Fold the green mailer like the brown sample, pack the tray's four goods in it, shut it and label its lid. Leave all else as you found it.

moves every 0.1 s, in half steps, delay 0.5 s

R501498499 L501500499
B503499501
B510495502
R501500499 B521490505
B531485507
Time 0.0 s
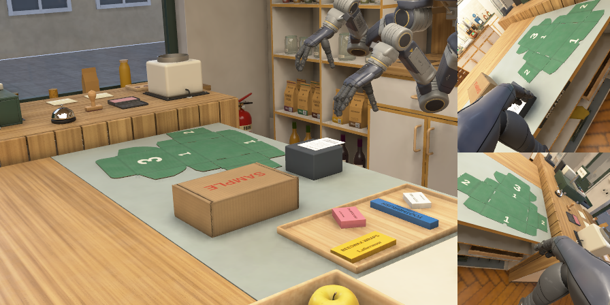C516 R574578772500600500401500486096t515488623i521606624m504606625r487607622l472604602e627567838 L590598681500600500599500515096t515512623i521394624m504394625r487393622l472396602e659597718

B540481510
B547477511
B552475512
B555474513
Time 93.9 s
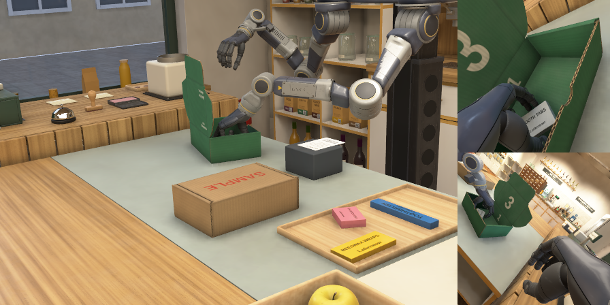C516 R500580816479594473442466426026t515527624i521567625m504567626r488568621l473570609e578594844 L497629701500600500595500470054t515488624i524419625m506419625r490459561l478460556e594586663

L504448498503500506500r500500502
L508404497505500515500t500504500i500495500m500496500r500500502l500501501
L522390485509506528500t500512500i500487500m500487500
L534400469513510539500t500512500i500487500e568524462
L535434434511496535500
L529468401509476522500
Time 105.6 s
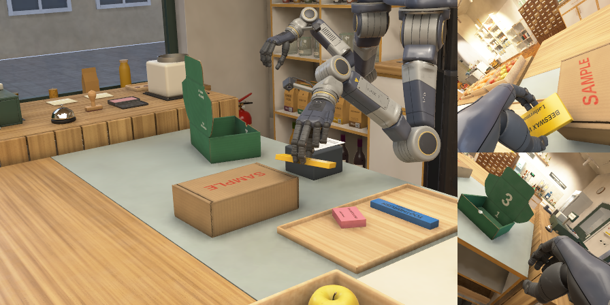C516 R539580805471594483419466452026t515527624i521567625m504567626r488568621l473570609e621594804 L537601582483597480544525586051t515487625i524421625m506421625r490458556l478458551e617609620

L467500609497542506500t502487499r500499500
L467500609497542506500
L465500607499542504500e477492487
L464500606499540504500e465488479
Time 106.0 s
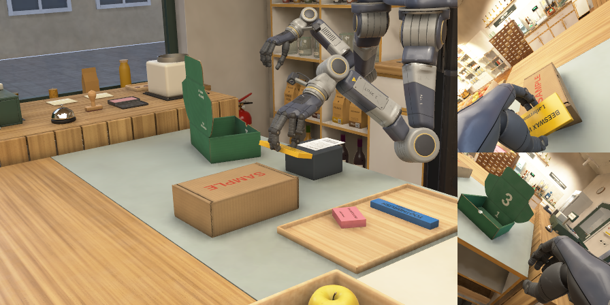C516 R539580806471594483419466452026t515527624i521567625m504567626r488568621l473570609e621594804 L528601607475596485571529564051t515487625i524421625m506421625r490458556l478458551e618611625

L464502606497538503500e455484480
L463502607499538501500e447480483
L463500607499536501500e437476488
L463500607497532500500e429472494
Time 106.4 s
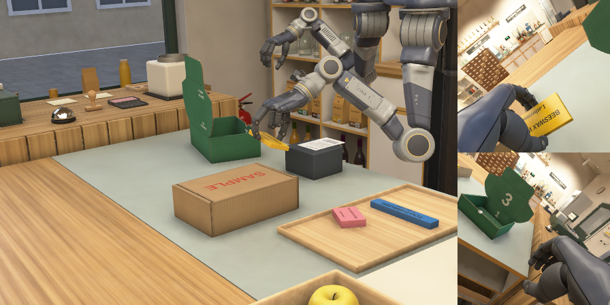C516 R539580806471594483419466452026t515527624i521567625m504567626r488568621l473570609e621594804 L520601632468595492587532537051t515487625i524421625m506421625r490457556l478458551e616611627

L463502607496528499500e421466503
L461502606497526497500e417460513
L461502606497524494500t500487499e417456524
L458502606498522493500e419454537
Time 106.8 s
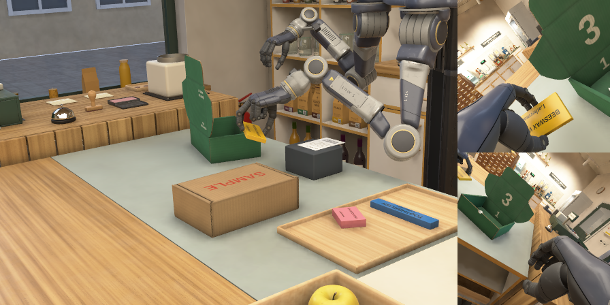C516 R539580806471594483419466452026t515527624i521567625m504567626r488568621l473570609e621594804 L511601657466594500594534509051t516487625i524421625m506421625r490457556l478458551e607608623

L457504608498520493500e424452546
L455506606500520492500e428448556
L457506605498518490500e434444567
L459504596498514490500
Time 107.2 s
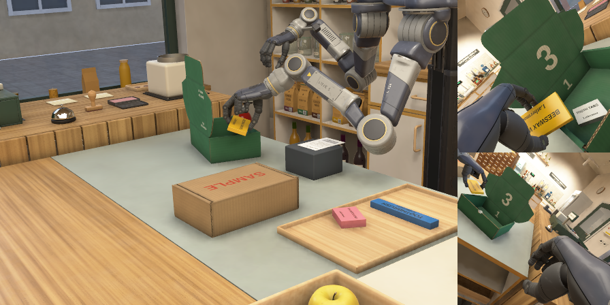C516 R539580806471594483419466452026t515527624i521567625m504567626r488568621l473570609e621594804 L502602681468595504594532486051t516487625i524421625m506421625r490457556l478458551e589600623

L475500559500508494500
L492498517
hold
hold
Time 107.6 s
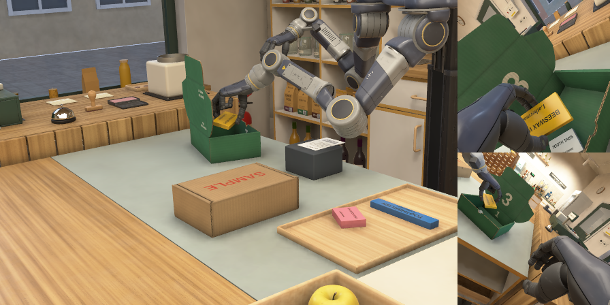C516 R539580806471594483419466452026t515527624i521567625m504567626r488568621l473570609e621594804 L493604705475597507592526470051t515487625i524421625m506421625r490457556l478458551e572589633

hold
hold
hold
hold
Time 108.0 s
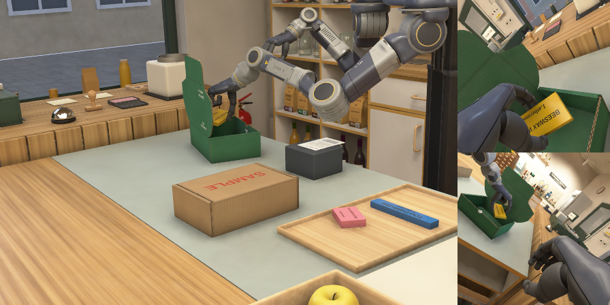C516 R539580806471594483419466452026t515527624i521567625m504567626r488568621l473570609e621594804 L487605720481598507591520463051t515487625i524421625m506421625r490457556l478458551e565582643

hold
L496536496494492486500
L490576496491486472500
L492592500491490472500
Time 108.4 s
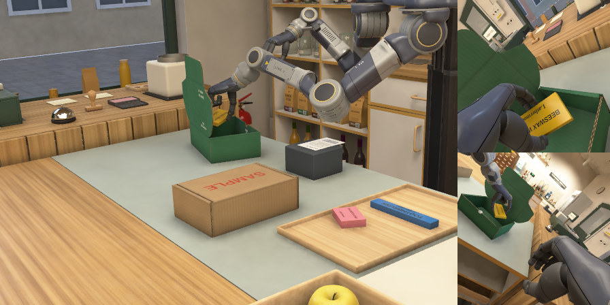C516 R539580806471594483419466452026t515527624i521567625m504567626r488568621l473570609e621594804 L487605719481598508591521464051t515487625i524421625m506421625r490457556l478458551e565582643

L494588500492496482500
L500564497497498492500
L503538497500500497500t500491499i499505500m500504499
L503516497t500497500i500502500m500502500
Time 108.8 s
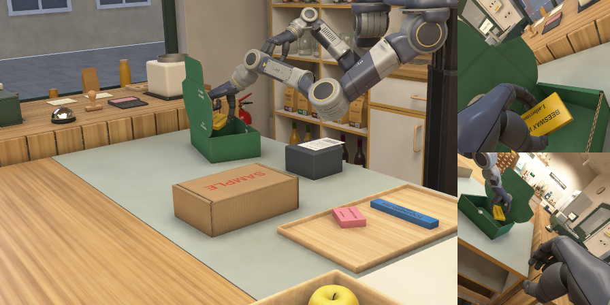C516 R539580805470594483419466452026t515527624i521567625m504567626r488568621l473570609e621594804 L486611719488599504593513467051t515487625i524421625m506421625r490457556l478458551e564582645

Lt500501500i500499500m500499500
Lt500502500i500498500m500498500
Lt500503500i500496500m500496500
Lt500504500i500496500m500495500
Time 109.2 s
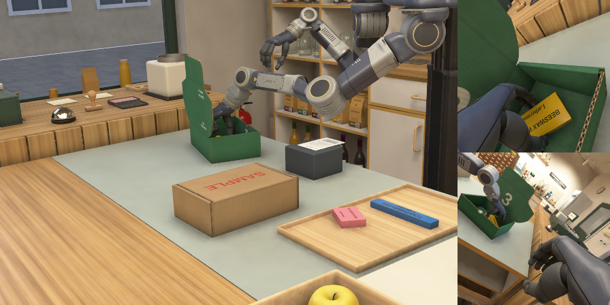C516 R539580806471594483419466452026t515527624i521567625m504567626r488568621l473570609e621594804 L486627719500600500595500470051t515487625i524421625m506421625r490457556l478458551e564581652

Lt500505500i500496500m500494500r500502503l500501504
Li500497500m500495500r500501503l500501503
Lt500503499m500496500r500502507l501502506
Lt500500499r500500504l500501503
Lt500499500m500498501r500500504
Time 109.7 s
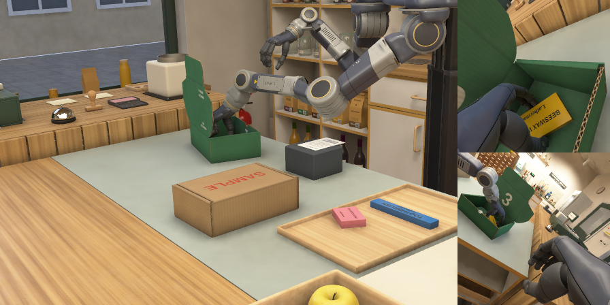C516 R539580806471594483419466452026t515527624i521567625m504567626r488568621l473570609e621594804 L486628719500600500595500470056t515489625i524418625m507418625r490457556l478458551e565582653

Lr500500502l500500502
hold
Lr500500502
Lm499500500r500500502l501500502
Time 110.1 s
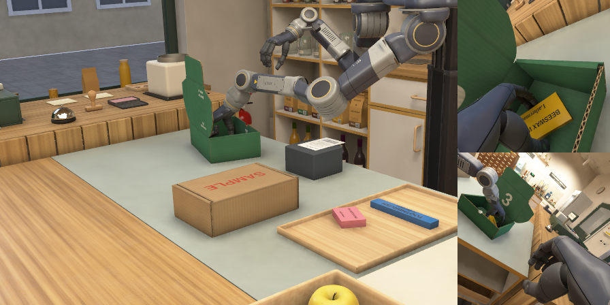C516 R539580806471594483419466452026t515527624i521567625m504567626r488568621l473570609e621594804 L486629719500600500595500470065t515494624i524415625m507413625r490459561l478460555e565582653

L503492497
L504450498502500504500r500501501e493488488
L507404498505500513500t500505500i500494500m500496500e491486472
L521392487509508528500t500506500e507510446
L534404472514512538500m501496500
L544434450511506532500
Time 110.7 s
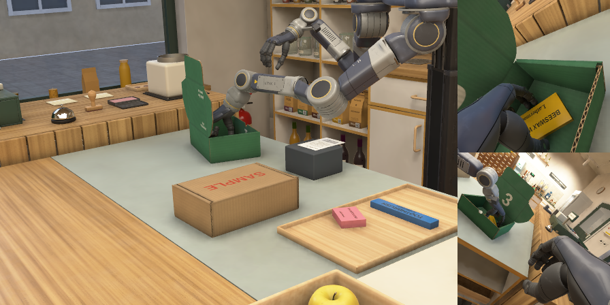C516 R539580806471594483419466452026t515527624i521567625m504567626r488568621l473570609e621594804 L486628719500600500595500470064t515493625i524414625m506412625r490459565l479460559e565582653

L544466429506496520500
L548486405505488510500
L550492385504482507500e573550437
L545494373503482506500
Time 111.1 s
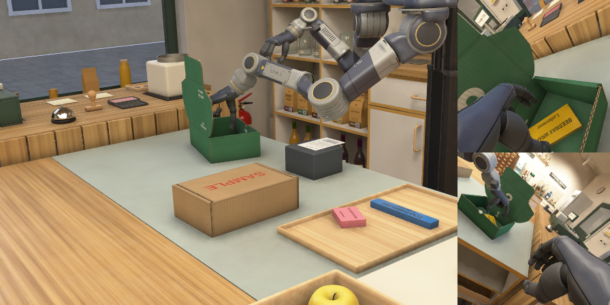C516 R539580806471594482419466452026t515527624i521567625m504567626r488568621l473570609e621594804 L488610717485599505593516467073t515497625i524409625m506409625r490460566l479460559e564582645

L541496368500486503500
L533496372499492501500
L521496378e567516461
L513496381500500497500e554504460
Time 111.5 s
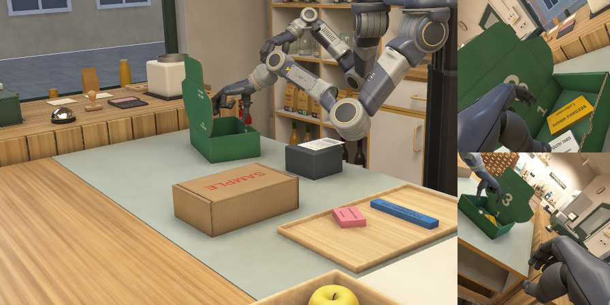C516 R539580806471594482419466452026t515527624i521567625m504567626r488568621l473570609e621594804 L497602700470595509591531472075t515498625i524409625m507408625r490460566l479460559e576593631

L509496382498502496500e544500462
L506496382498504496500e536494462
L502496381498506496500e527484457
L495496380497508494500
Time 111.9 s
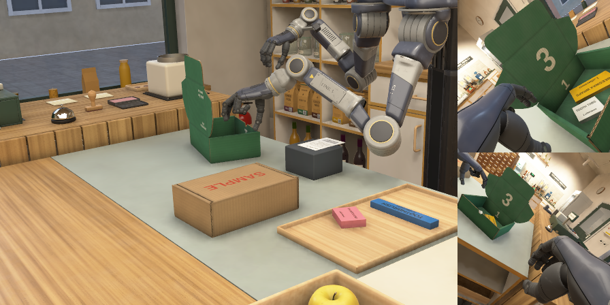C516 R539580806470594483419466452026t515527624i521567625m504567626r488568621l473570609e621594804 L505601673467594507592534480075t515498625i524409625m507408625r490460566l479460559e595602620

L489498380497512492500
L485498382498514490500
L481498386498516490500
L488498425497512494500
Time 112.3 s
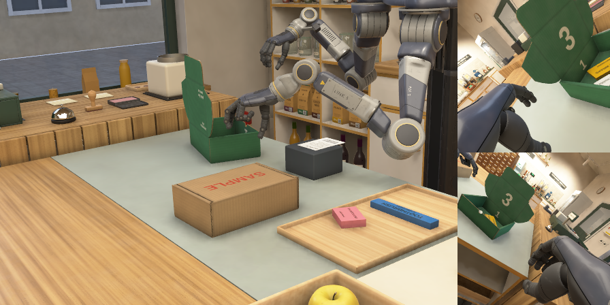C516 R539580806471594483419466452026t515527624i521567625m504567626r488568621l473570609e621594804 L507600647469595507592532478075t515498625i524409625m507408625r490460566l479460559e606603612

hold
L503498500
hold
hold
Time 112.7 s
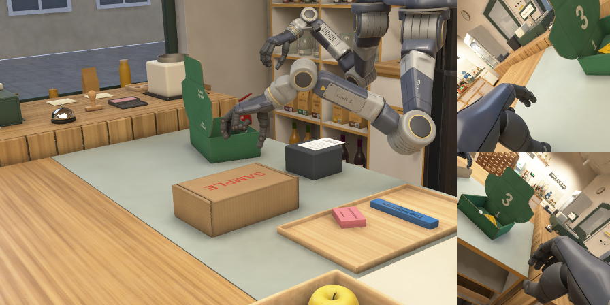C516 R539580805471594483419466452026t515527624i521567625m504567626r488568621l473570609e621594804 L504600621476597508592525469075t515498625i524409625m507408625r490460566l479460559e607596601

hold
hold
L501500501
hold
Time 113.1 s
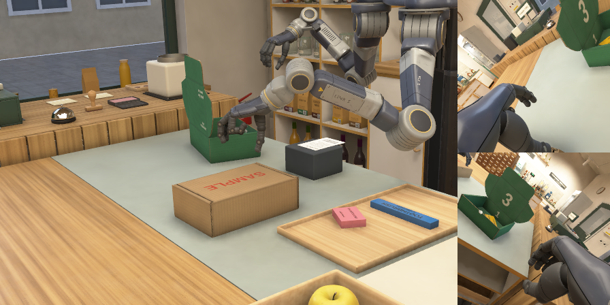C516 R539580805471594483419466452026t515527624i521567625m504567626r488568621l473570609e621594804 L503600614478597508591523465075t515498625i524409625m507408625r490460566l479460559e605592597

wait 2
B500499503
B501494513
B503487527
B505481542
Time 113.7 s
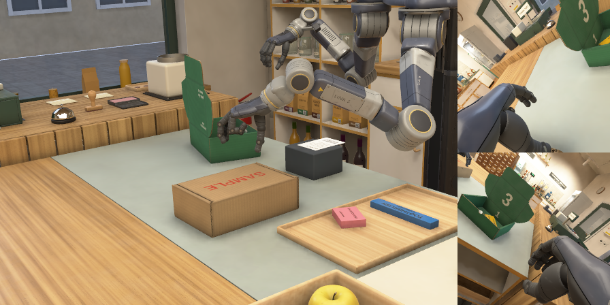C516 R539580805471594483419466452026t515527624i521567625m504567626r488568621l473570609e621594804 L503600615478597508591523465075t515498625i524409625m507408625r490460566l479460559e605592598

B507476553
B509472562
L501500501 B509469568
B509468571
B509469569
